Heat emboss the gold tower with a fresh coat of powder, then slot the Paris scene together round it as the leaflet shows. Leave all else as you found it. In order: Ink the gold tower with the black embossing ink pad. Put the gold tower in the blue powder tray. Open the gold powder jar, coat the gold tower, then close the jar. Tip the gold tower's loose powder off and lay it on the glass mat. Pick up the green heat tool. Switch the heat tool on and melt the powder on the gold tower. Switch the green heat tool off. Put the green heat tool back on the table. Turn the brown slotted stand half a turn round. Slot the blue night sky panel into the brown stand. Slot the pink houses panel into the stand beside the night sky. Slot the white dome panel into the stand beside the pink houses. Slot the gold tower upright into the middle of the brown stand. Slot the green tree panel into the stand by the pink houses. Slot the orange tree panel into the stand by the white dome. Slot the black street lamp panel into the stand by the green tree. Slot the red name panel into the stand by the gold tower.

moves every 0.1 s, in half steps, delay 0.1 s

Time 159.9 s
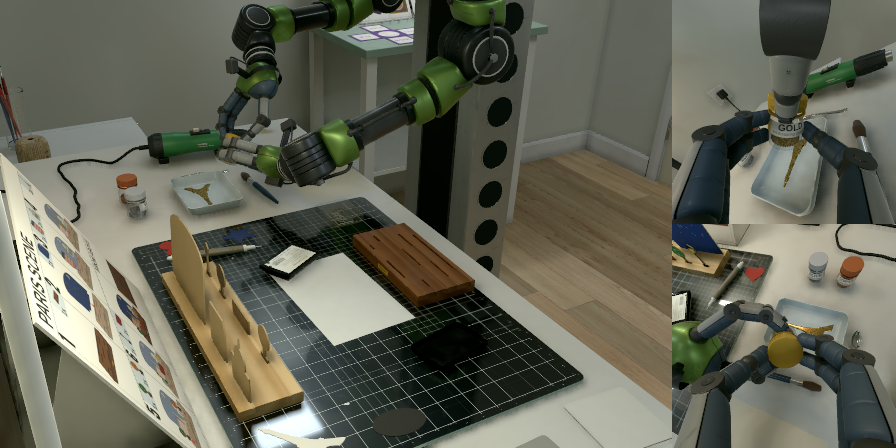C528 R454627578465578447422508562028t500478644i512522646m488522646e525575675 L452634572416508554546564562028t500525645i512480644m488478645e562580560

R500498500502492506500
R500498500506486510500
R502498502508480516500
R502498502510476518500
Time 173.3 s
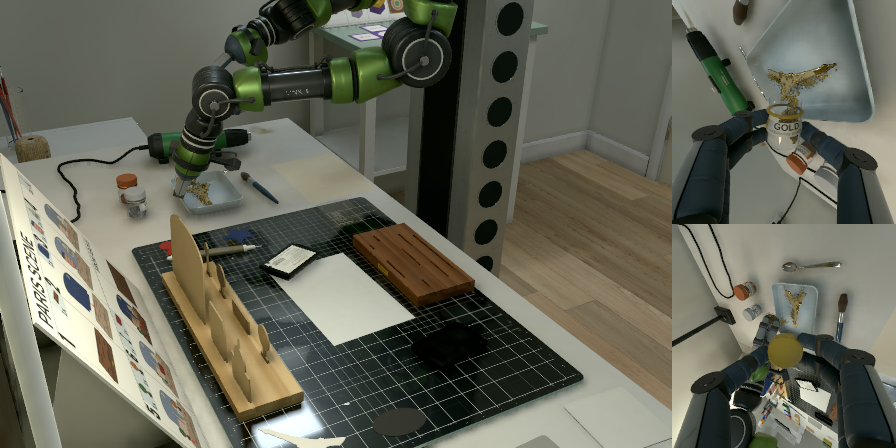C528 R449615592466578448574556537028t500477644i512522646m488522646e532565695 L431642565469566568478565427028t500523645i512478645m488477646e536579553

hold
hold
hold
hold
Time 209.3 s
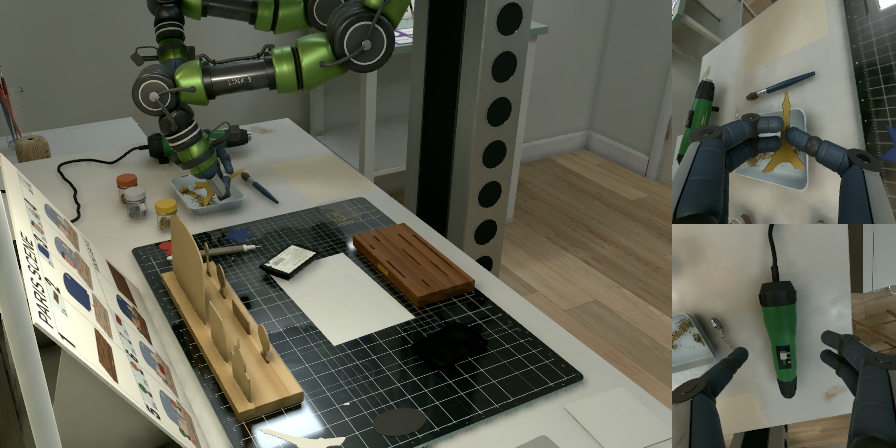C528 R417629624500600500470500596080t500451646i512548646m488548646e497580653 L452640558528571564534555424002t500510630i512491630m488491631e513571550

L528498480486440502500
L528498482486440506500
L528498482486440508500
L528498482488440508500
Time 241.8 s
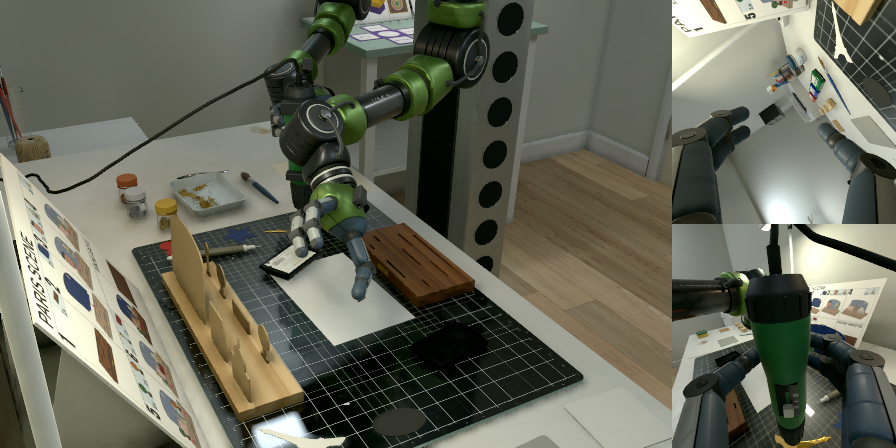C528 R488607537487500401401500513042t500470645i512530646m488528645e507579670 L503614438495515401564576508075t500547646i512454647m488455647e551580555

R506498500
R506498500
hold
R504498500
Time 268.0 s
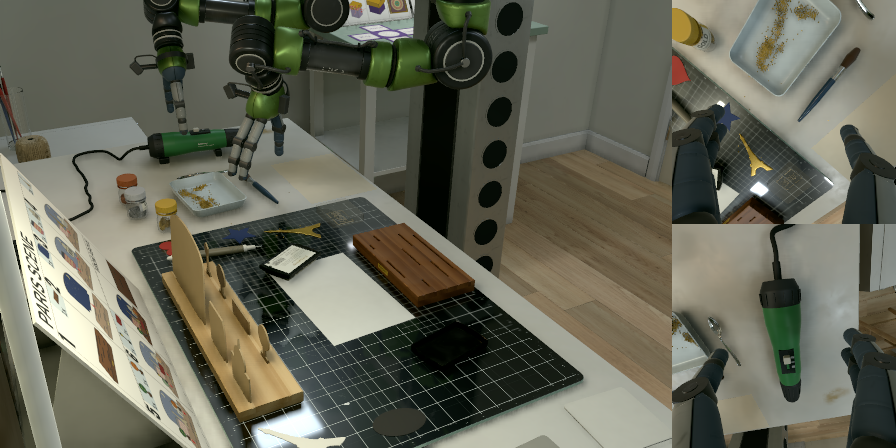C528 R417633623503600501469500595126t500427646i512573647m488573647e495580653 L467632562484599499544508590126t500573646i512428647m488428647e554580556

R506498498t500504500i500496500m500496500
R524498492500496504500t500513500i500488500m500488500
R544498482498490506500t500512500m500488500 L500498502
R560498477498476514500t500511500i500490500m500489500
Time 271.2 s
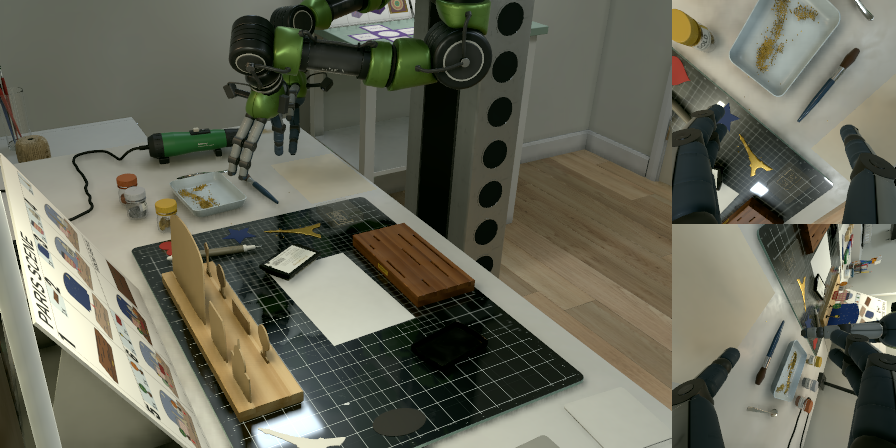C528 R479632598498556417496417444100t500441646i512558647m488558647e541563690 L467632562484599499544508590126t500573646i512428647m488428647e553580556

R532498486496456524500
R520500492498472516500
R512500496
hold
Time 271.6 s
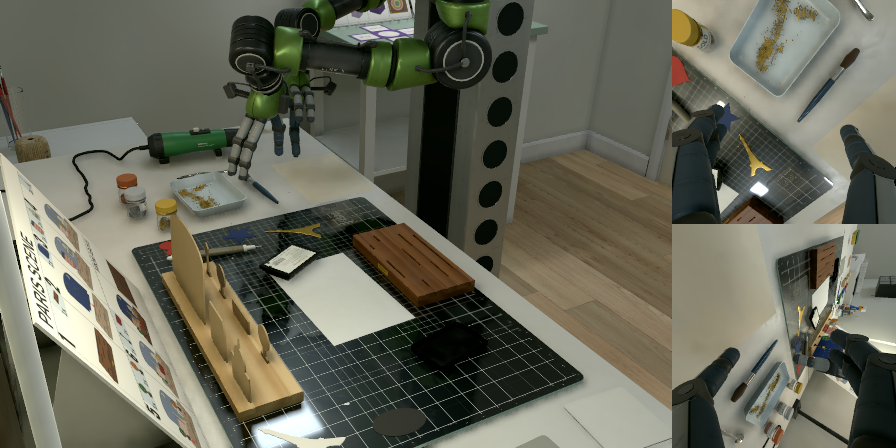C528 R484632596511555417520417448100t500441646i512558647m488558647e538563694 L467632562484599499544508590126t500573646i512428647m488428647e553580556

hold
hold
hold
B498504498
B495510494
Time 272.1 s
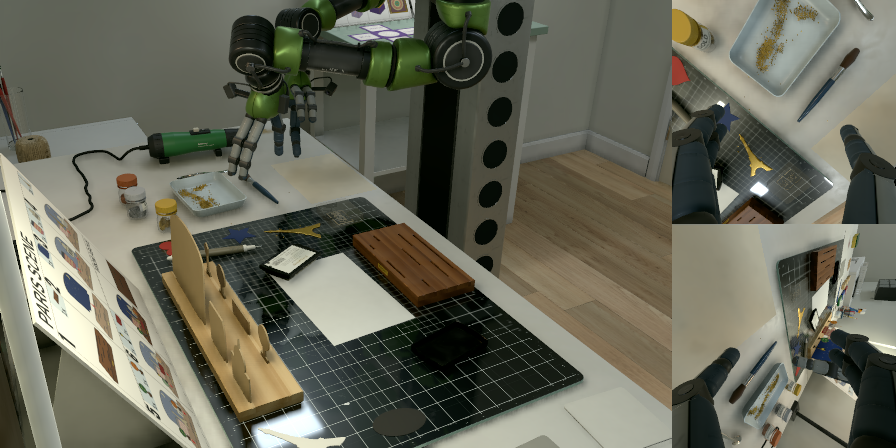C528 R485632596511555417521417448100t500441646i512558647m488558647e537563695 L467632562484599499544508589126t500573646i512428647m488428647e553580556

B491518489
R506498496500500500500 B487525484
R506498496 B484533480
B481539476
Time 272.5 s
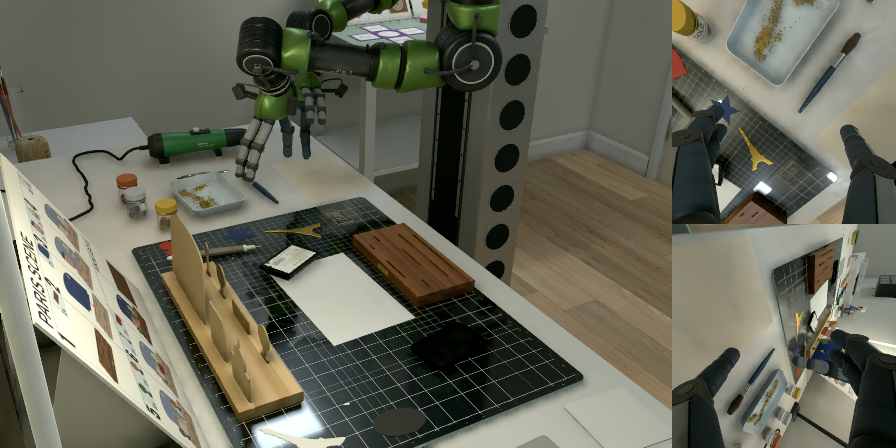C528 R491632593508555417519417448100t500441646i512558647m488558647e545563691 L472632560484599499547508588126t500573646i512428647m488428647e558580552

B478545472
B475550469
B474556466
B472560464
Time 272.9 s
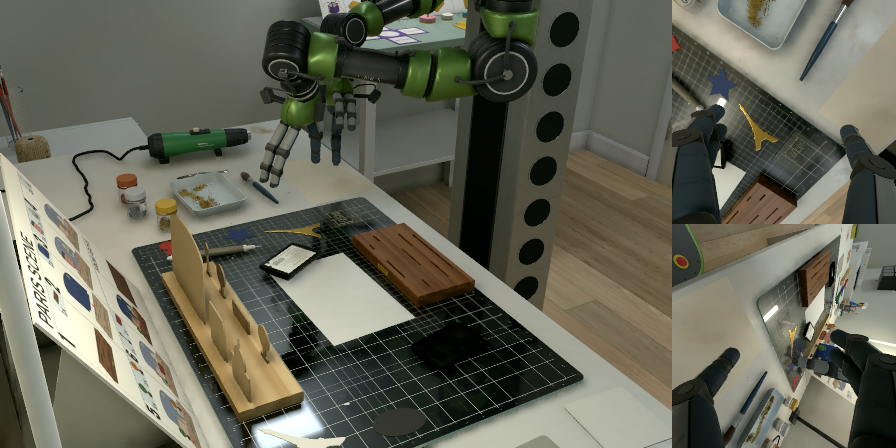C528 R507632584502554416514417446100t500441646i512558647m488558647e568563678 L485632553484599501554508584126t500573646i512428647m488428647e569580539

B470563461
L502500496502500500500 B469565460
B469566459
B469567459
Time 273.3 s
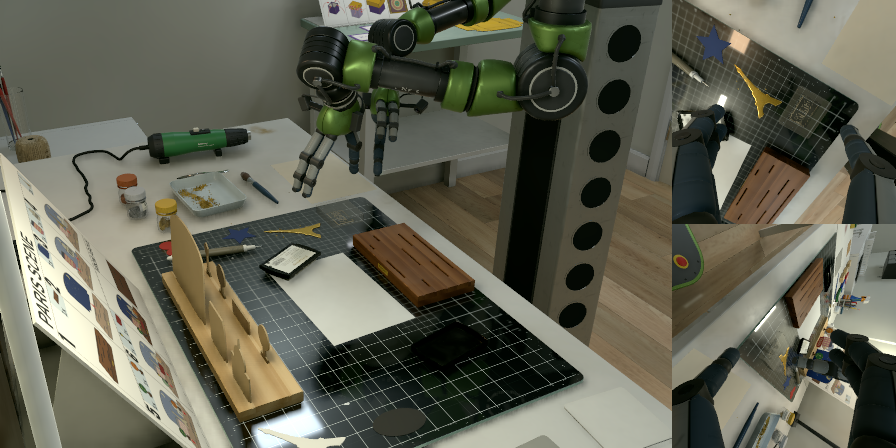C528 R527632570492555417508417445100t500441646i512558647m488558647e597563657 L502632542484599503563508577126t500573646i512428647m488428647e583580518

B469566459
B469565460
B470563461
B471561463
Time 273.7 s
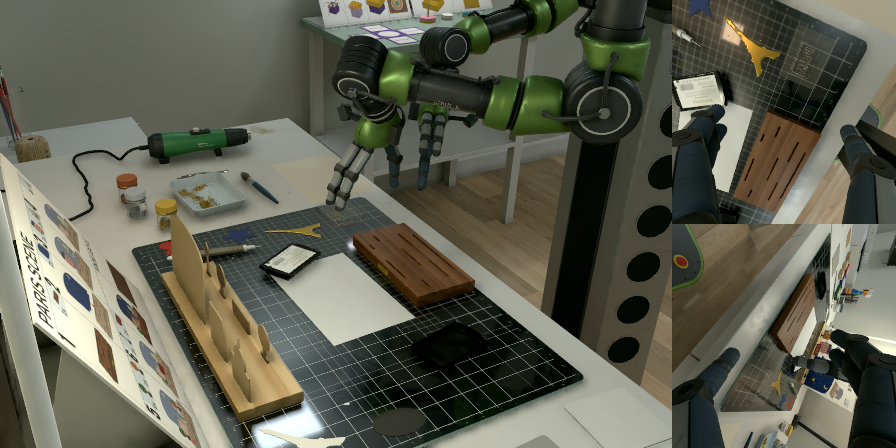C528 R546632554482555418502417444100t500441646i512558647m488558647e626563631 L517632528485599505572508569126t500573646i512428647m488428647e595580496

B473557465
B475551468
B478546472
L498500504 B481540476
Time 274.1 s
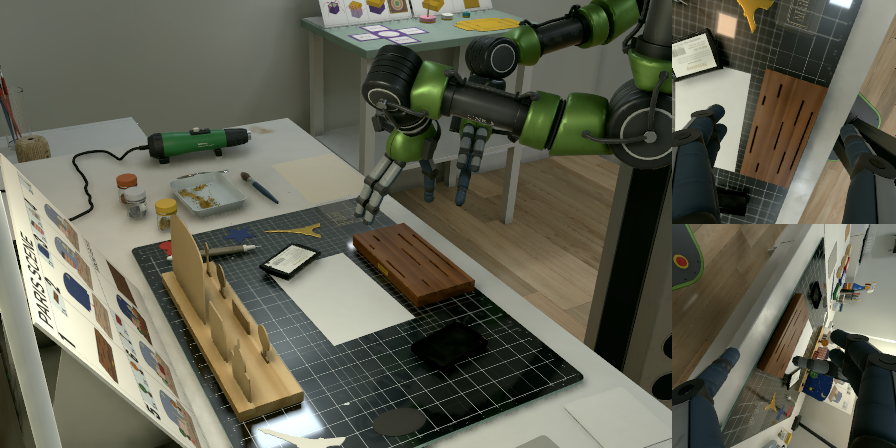C528 R560632538474555420496417444100t500441646i512558647m488558647e648563606 L529632515485599507578507562126t500573646i512428647m488428647e604580475

B484534479
B487527483
B490519488
B494512493
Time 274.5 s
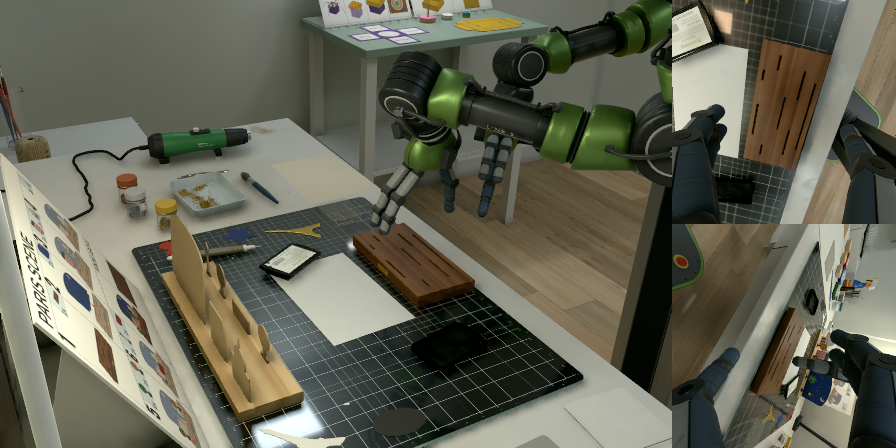C528 R567632528470555422493417445100t500441646i512558647m488558647e660563590 L535632507486599508582507557126t500573646i512428647m488428647e608580461

hold
hold
hold
hold
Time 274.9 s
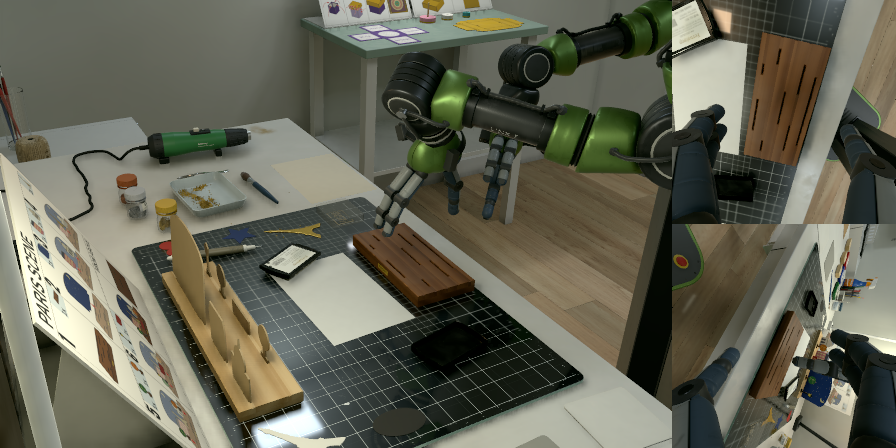C528 R568632527469555422492417445100t500441646i512558647m488558647e663563587 L536632506486599508582507556126t500573646i512428647m488428647e608580458

hold
hold
L496516498496506494500
L490534498492512488500
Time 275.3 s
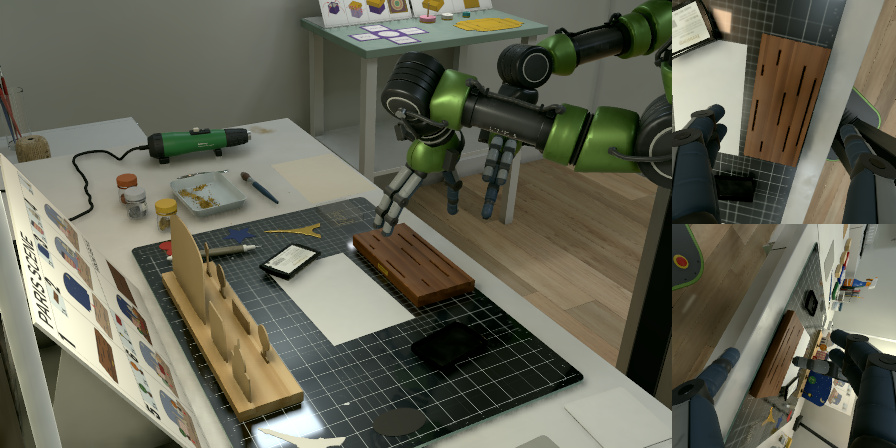C528 R568632527469555422492417445100t500441646i512558647m488558647e663563587 L536632506486599507582507556126t500573646i512428647m488428647e608580458

L484554498490514484500
L484566498490514486500t500499500
L488568498492512486500t500495502i500504501m500503501
L494564498492512488500t500497500i500503500m500503500
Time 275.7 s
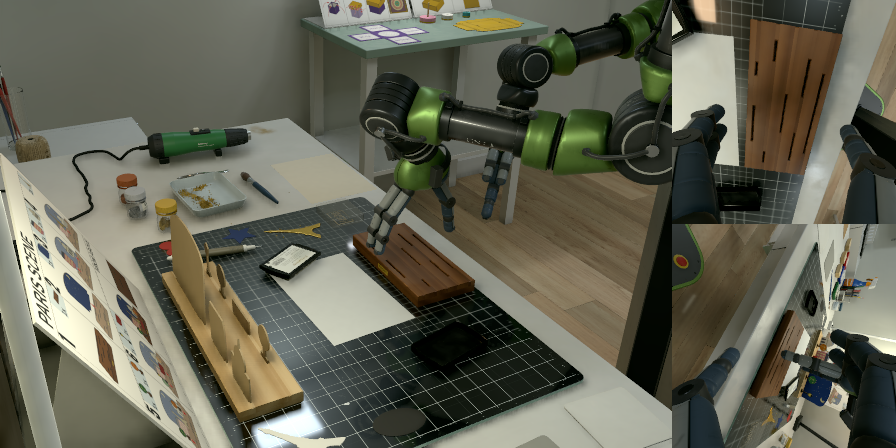C528 R568632527469555422492417445100t500441646i512558647m488558647e663563587 L534641506495600503587503549126t500572646i512428647m488428647e601580461

L498550498t500496500i500505500m500504500
L500536500t500498499i500504500m500503499
L500520500t500497499i500504499m500503499
L500510500500500500500t500497499i500504499m500503499
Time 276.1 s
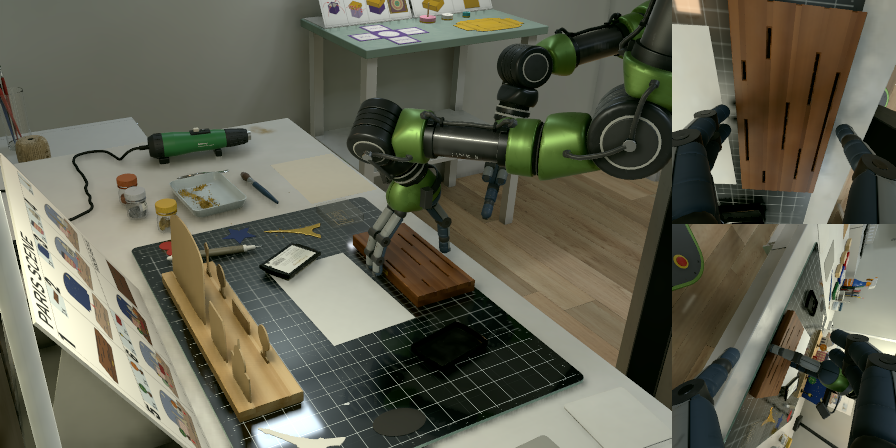C528 R568632527469555422492417445100t500441646i512558647m488558647e663563587 L533650506500600500589500545117t500568646i512434647m488433647e596579464

Lt500496500i500504500m500504500
Lt500495500i500505500m500505500
Lt500495500i500506500m500505500
Lt500495500m500505500
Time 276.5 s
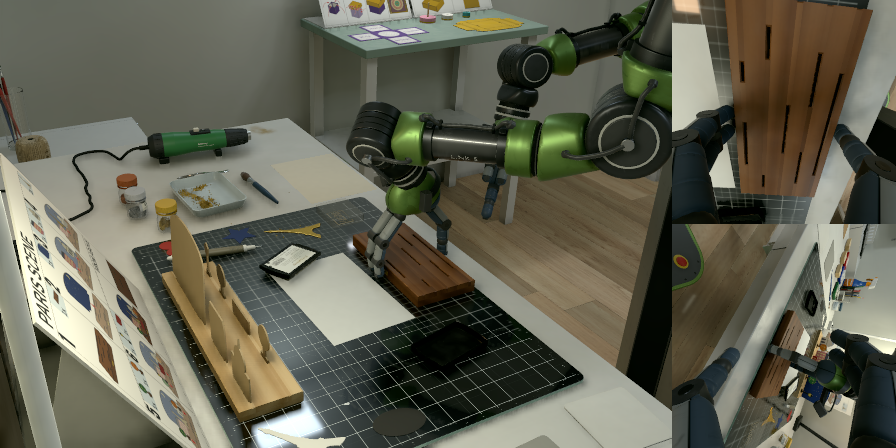C528 R568632527469555422492417445100t500441646i512558647m488558647e663563587 L533651506500600500589500545107t500563646i512440647m488438647e595579464

Lt500501500i500505500m500505500
Lt500501500i500501500m500505500
Lm500505500
Lt500493501i500505501m500504501
L502496500t500480501i500515501m500514501
L502492500t500467500i500525500m500523500
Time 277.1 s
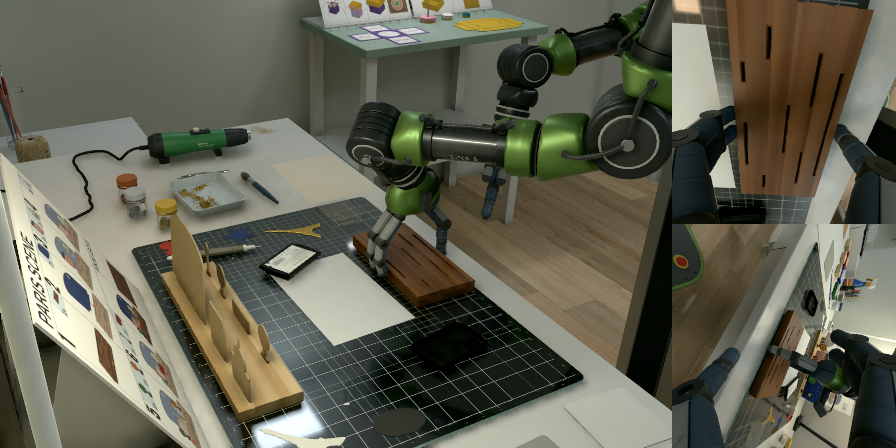C528 R568632527469555422492417445100t500441646i512558647m488558647e663563587 L533651506500600500589500545101t500561645i512444646m488443647e595579464

L502484500t500465499i500528500m500527500
L502480498t500465498i500530499m500529499
L502482498
hold
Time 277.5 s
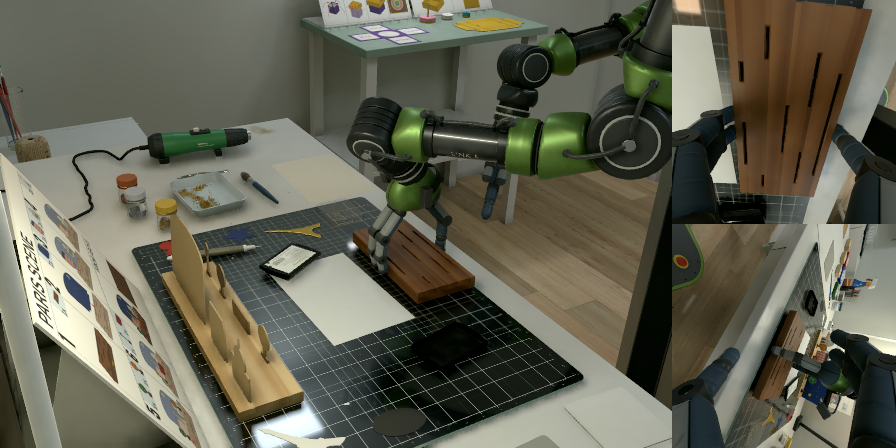C528 R568632527469555422492417445100t500441646i512558647m488558647e663563587 L533649506500600500589500545097t500558645i512444647m488444647e595579464

L502494500
hold
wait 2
L498482502502502506500
L496468504506504512500
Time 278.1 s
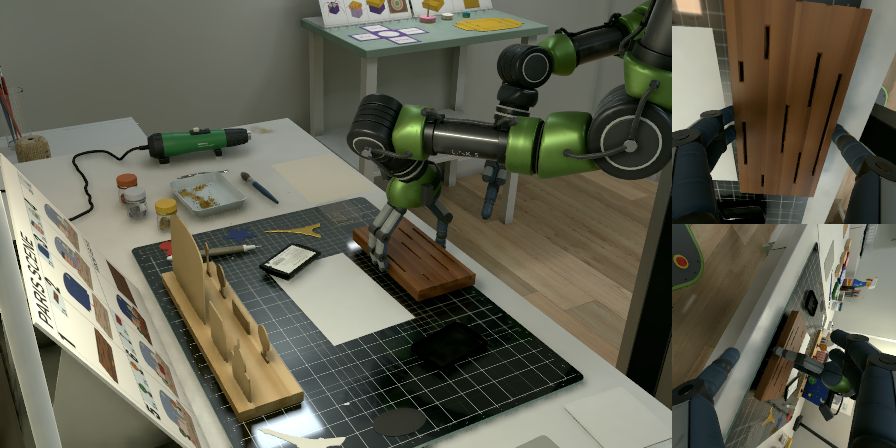C528 R568632527469555422492417445100t500441646i512558647m488558647e663563587 L533648506500600500589500545097t500558645i512444647m488444647e596579464

L488458508510516522500
L482460514512528530500
L474470518510546538500
L470480520506560540500
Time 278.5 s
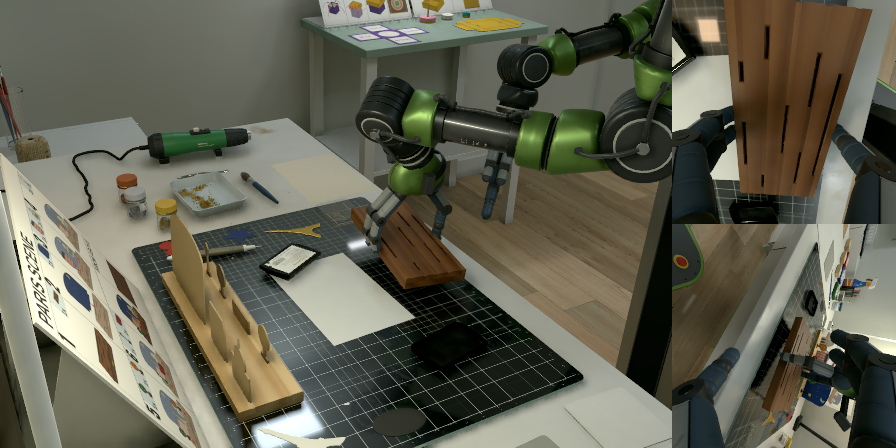C528 R568632527469555422492417445100t500441646i512558647m488558647e663563587 L530642508487599506593510536097t500558645i512444647m488444647e599580463

L468488522500574540500
L470492520494580538500
L472494520488588532500
L474494518482592526500
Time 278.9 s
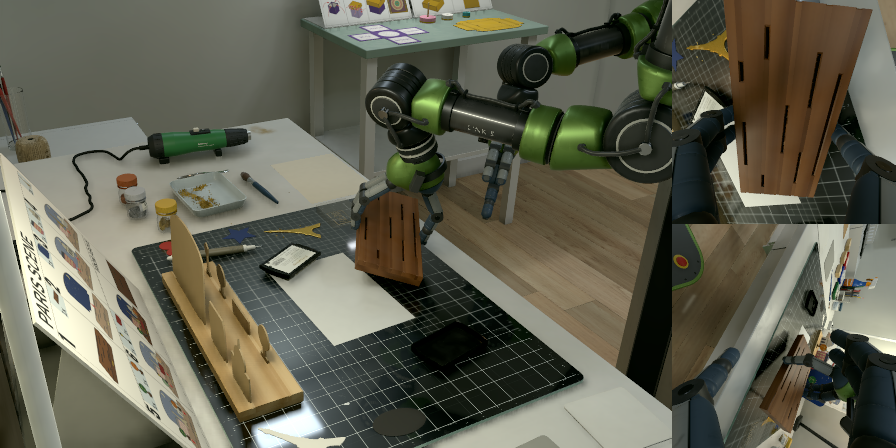C528 R568632527469555422492417445100t500441646i512558647m488558647e663563587 L524640511469594516594533494097t500558645i512444647m488444647e601580462

L476494516476596520500
L480494514474596518500
L484494510472596512500
L488494508470594508500
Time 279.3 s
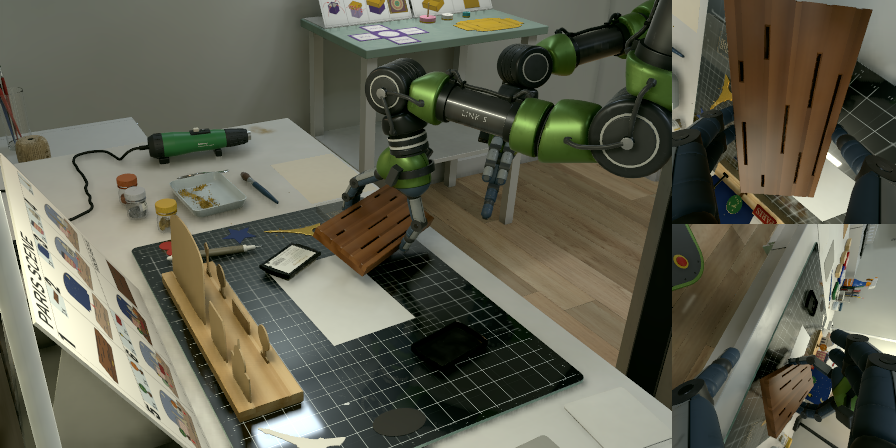C528 R568632527469555422492417445100t500441646i512558647m488558647e663563587 L520639514468592522570539440097t500558645i512444647m488444647e598580465

L492494504466590498500
L498496502462584490500
L502496500462576484500
L506498498464570480500
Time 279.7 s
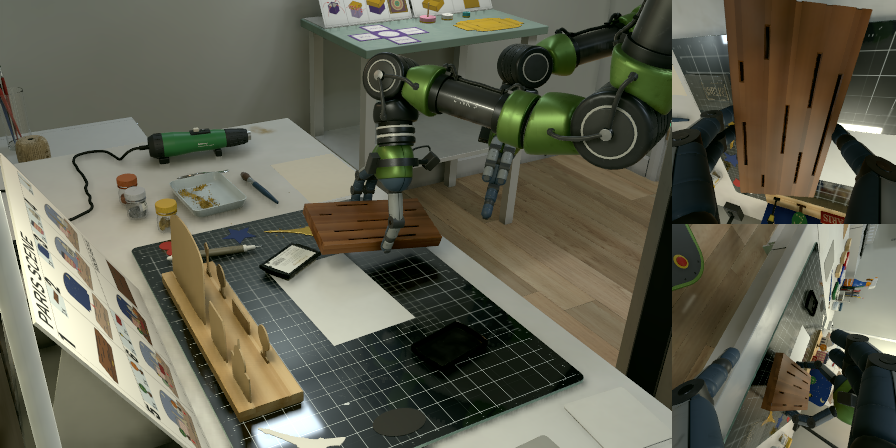C528 R568632527469555422492417445100t500441646i512558647m488558647e663563587 L518639515481597517528522406097t500558645i512444647m488444647e593579469

L510498494468564478500
L514498492472562478500
L520500488480566484500
L526502484490572492500
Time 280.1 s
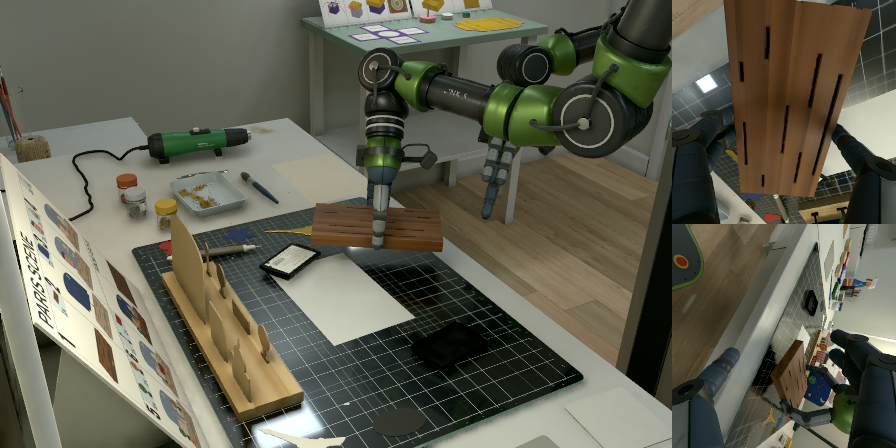C528 R568632527469555422492417445100t500441646i512558647m488558647e663563587 L520639514498600502491502400097t500558645i512444647m488444647e589577474

L532502478496576498500
L534502476500580502500
L536502476500580502500
L538504476500580502500
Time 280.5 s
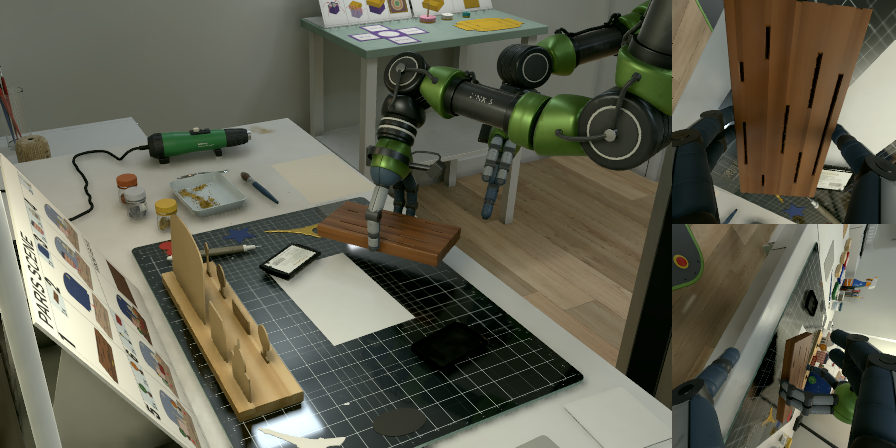C528 R568632527469555422492417445100t500441646i512558647m488558647e663563587 L525640511501600500447500415097t500558645i512444647m488444647e596579469

L536508476500574500500
L534514478500566500500
L526528482502548500500
L518540488502530500500
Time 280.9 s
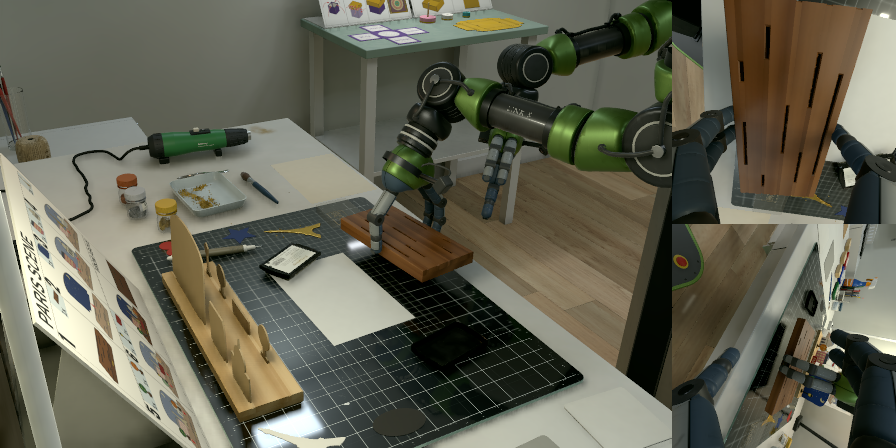C528 R568632527469555422492417445100t500441646i512558647m488558647e663563587 L531642507501600499416500446097t500558645i512444647m488444647e607580459

L508544494502514502500
L502540498500506502500t500474500i500523500m500522500
L502528500t500491501i500508501m500507501
L502516500t500501500i500499500m500499500
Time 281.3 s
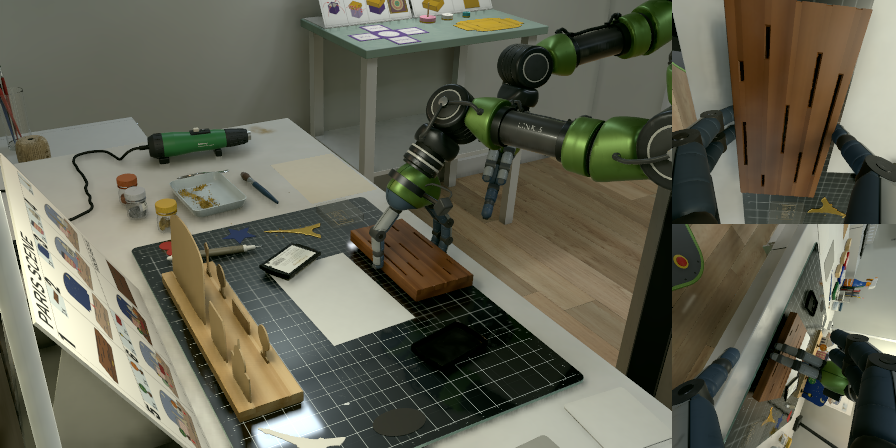C528 R568632527469555422492417445100t500441646i512558647m488558647e663563587 L533649506500600499411500454098t500559645i512444647m488444647e610580456

L502506500t500502500i500498500m500498500
Lt500503500i500497500m500497500
Lt500503500i500496500m500496500
Lt500511500i500488500m500489500
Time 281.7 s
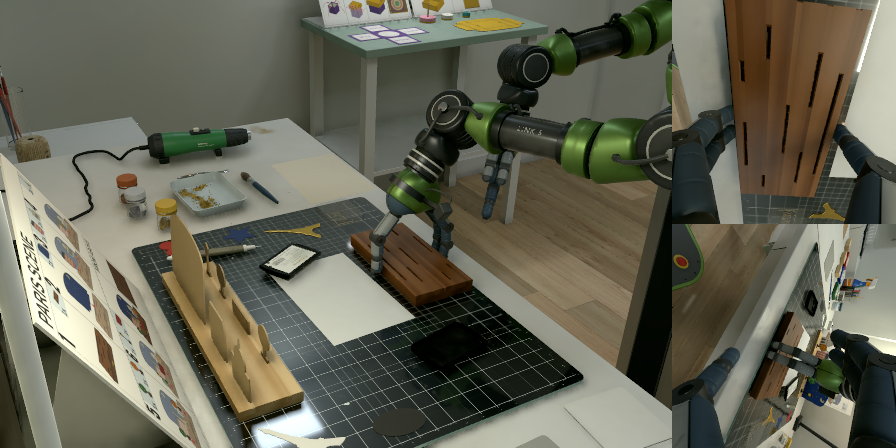C528 R568632527469555422492417445100t500441646i512558647m488558647e663563587 L533651506500600500411500454104t500562645i512441647m488441647e610580456

Li500490500m500490500
Lt500506500
L500494498
L500486498
